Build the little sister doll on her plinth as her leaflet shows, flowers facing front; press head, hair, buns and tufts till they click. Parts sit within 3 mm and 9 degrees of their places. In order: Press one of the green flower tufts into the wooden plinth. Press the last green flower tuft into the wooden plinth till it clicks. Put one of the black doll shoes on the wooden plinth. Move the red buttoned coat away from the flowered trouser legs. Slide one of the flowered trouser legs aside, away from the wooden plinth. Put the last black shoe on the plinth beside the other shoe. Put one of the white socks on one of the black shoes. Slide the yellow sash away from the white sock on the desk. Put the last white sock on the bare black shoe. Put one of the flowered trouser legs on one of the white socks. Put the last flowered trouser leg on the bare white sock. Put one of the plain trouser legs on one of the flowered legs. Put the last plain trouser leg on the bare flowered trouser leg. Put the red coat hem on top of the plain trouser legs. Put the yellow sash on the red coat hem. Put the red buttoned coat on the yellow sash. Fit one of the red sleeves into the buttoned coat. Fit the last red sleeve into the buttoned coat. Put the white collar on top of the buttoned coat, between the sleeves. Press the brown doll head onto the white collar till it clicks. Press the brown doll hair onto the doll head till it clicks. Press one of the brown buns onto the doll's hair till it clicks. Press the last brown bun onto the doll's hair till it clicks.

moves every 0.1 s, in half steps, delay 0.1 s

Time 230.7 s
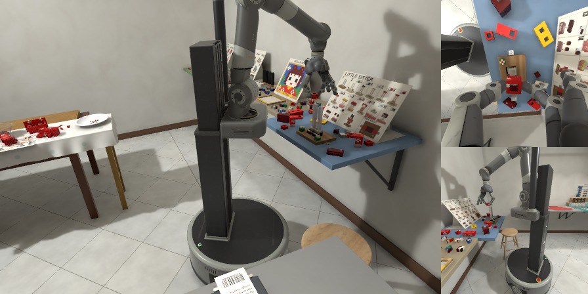C527 R614604593501600501596499527026t500473676i530600675m500523678r470600675e530492562

R503524479
R501526498
R500512500
hold
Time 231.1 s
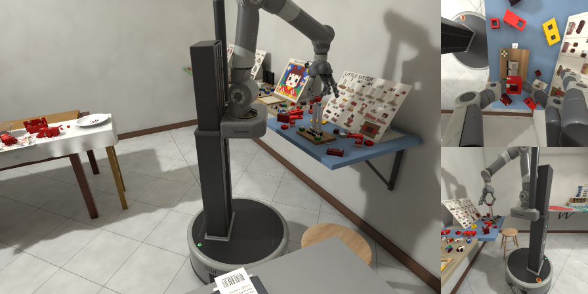C527 R615607588500600501593500536026t500473676i530600675m500523678r470600675e531492562

hold
R499506502498500499500
R499512502497498496500
R499516502
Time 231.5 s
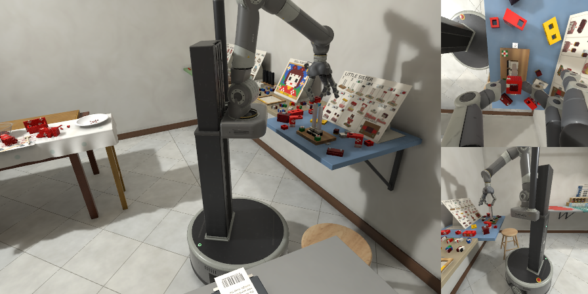C527 R614608588501600500593500536026t500473676i530600675m500523678r470600675e531492562

R500518500
R500522500
R500526500
R500538500
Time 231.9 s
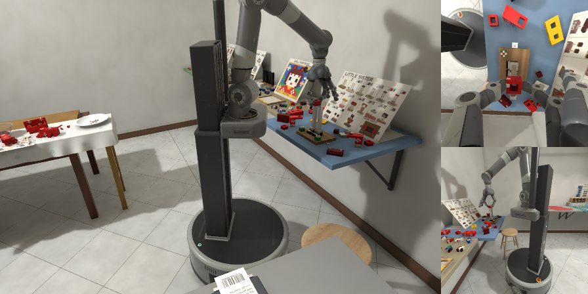C527 R614613588501600499593499537026t500473676i530600675m500523678r470600675e533492561

R500552500498500499500
R500554500491500496500
R498546504482500491500
R496538504474500489500
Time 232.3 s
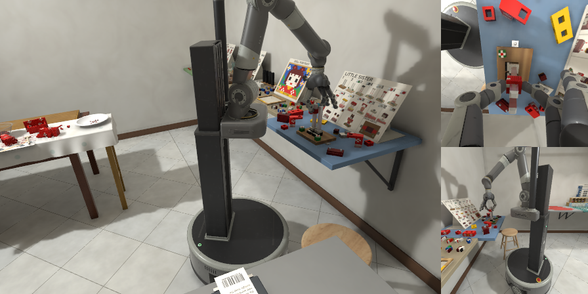C527 R614623588503600494593499537026t500473676i530600675m500523678r470600675e541493558

R496536504470500488500
R497536505469500487500
R497536505467500486500
R497536505469500487500
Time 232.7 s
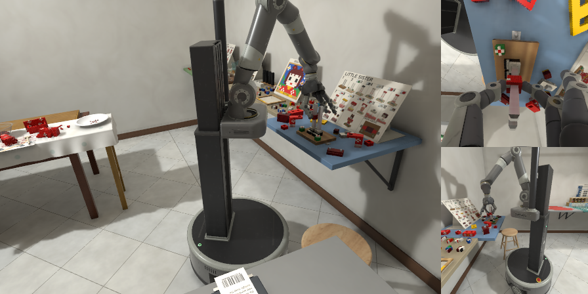C527 R614631589511595473593499537026t500473676i530600675m500523678r470600675e551496560

R498536504475500488500
R499534502484498492500
R499532502e538520510
R500526500
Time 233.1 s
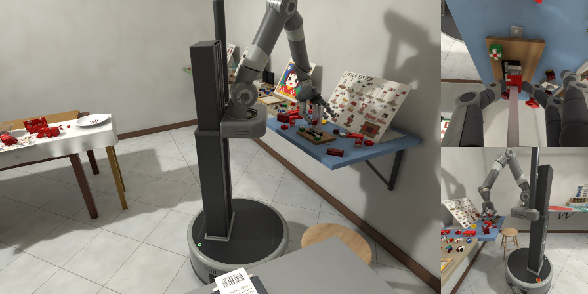C527 R614639589518589458593499537026t500473676i530600675m500523678r470600675e563501567

R500518500
hold
R498502499
hold
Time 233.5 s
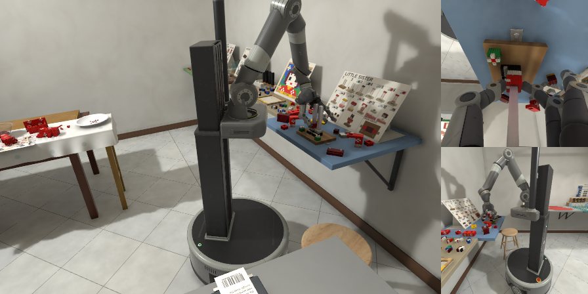C527 R614642589518589458593499538026t500473676i530600675m500523678r470600675e567504567

hold
Rt500506498m500491498
Rt500502499m500497499
Rt500499500m500501500
Rt500498500m500502500
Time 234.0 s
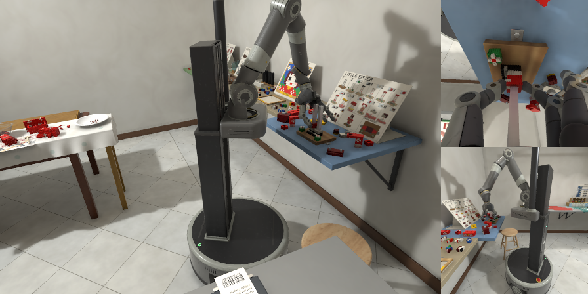C527 R614643589518589458593499538027t500473676i530600675m500523678r470600675e567503567

Rt500497500m500503500
Rt500495500m500504500
Rt500488500i500512493m500512500r500512493
Rt500481500i500515491m500520500r500515491
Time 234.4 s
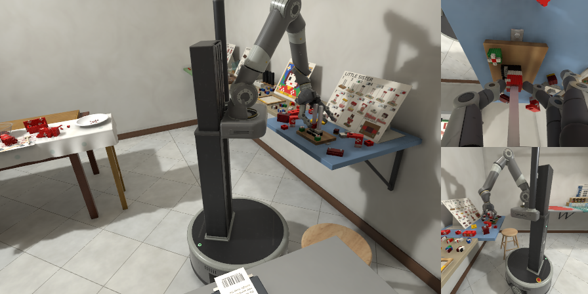C527 R614643589518589458593499538033t500470676i530600675m500527678r470600675e567504567

Rt500483500i500514491m500518500r500514491
Ri500509493m500512500r500509493
Ri500506495r500506495
Ri500505496r500505496
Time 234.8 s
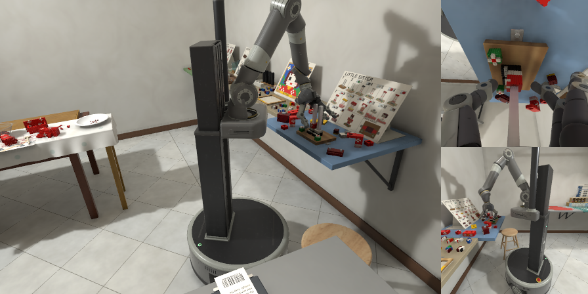C527 R614643589518589458593499538070t500452676i530615665m500546678r470615665e567504567

Ri500507495r500506495
Ri500505496
R500496500i500505496r500505496
R500484500i500505496r500505496
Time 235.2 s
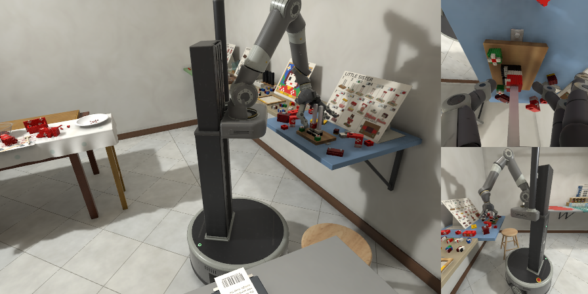C527 R614643589518589458593499538074t500450676i530620662m500548678r470618663e567504567

R501468503501504498500r500505496
R503456521508520493500i500503497r500503497
R507454544515536487500
R514466563520550483500
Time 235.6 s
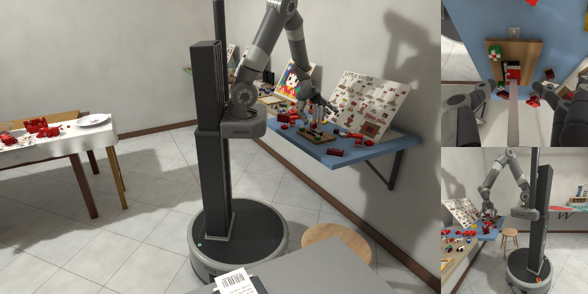C527 R614636591518590459595495531074t500450676i530624658m500548678r470623659e562501567

R516482572522560482500r500501499
R519494579523564485500
R521500584525564486500
R527504589524564487500
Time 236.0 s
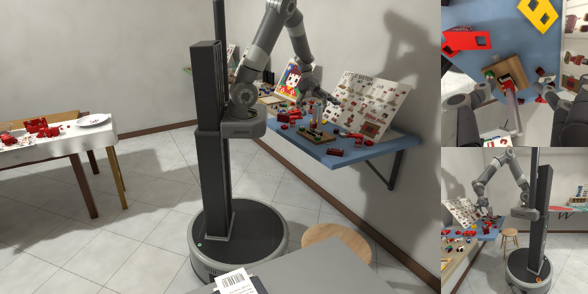C527 R617631607514593467597481487074t500450676i530625657m500548678r470624657e564502570

R533508592523566489500
R534512595522566491500e552538530
R534514599521566493500
R533518601521566495500
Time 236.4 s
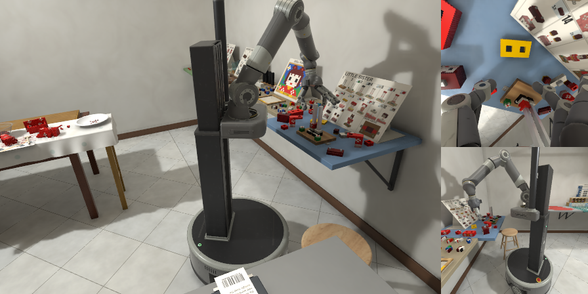C527 R624633627508597477576480438074t500450676i530625657m500548678r470624657e574509576

R533520601519566494500
R532520603520566496500
R529520604520566496500
R528522601517564497500e530550544
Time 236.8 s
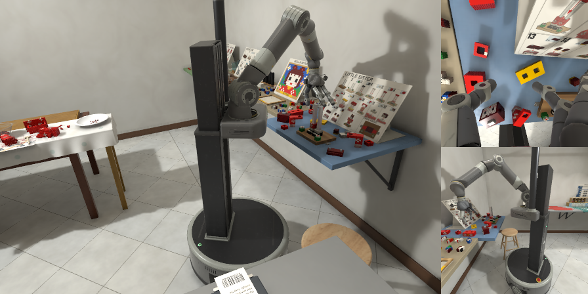C527 R631637650502599489534489407074t500450676i530625657m500548678r470624657e583519587

R524522592516558499500
R517528560512538499500
R509530527507518499500
R503518508
